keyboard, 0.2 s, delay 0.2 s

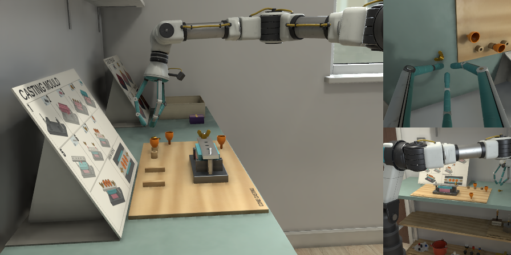R -145 272 1288, -16 96 -24, -54 -29 -79, 19, tips 0 -16 199, 14 8 199, -14 8 200. Base. Camera 334, 0 22 98, 100 2 0

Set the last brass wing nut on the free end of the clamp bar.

> d3 f15 w1
